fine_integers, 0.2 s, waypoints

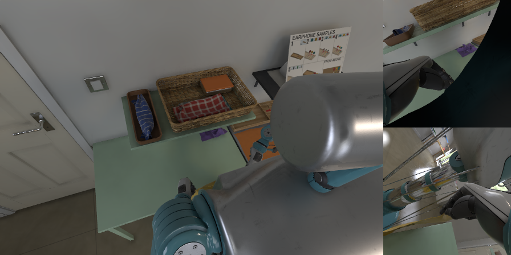R 213 -122 257, 0 45 -89, -77 57 29, 0, tips 10 50 121, 20 40 122, 3 54 127. L 213 123 258, 0 -41 -91, -100 0 0, 0, tips 15 -42 126, 22 -49 125, 6 -47 125. Base. Camera -12 260 1095, 53 -24 -81, -33 -94 6
21300,-12195,25659,-12191,26077,6279,0,1028,5033,12142,2004,4039,12180,324,5359,12697,21273,12257,25789,19938,-19885,4208,0,1536,-4184,12563,2175,-4920,12533,644,-4727,12537,0,0,0

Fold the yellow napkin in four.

21307,-12209,23556,-12196,26066,6270,0,1786,6921,11223,1843,3029,11600,495,4076,12047,21270,12260,23623,19943,-19884,4203,0,1807,-7246,11203,1855,-2980,11579,511,-3800,12020,-10,-1,0
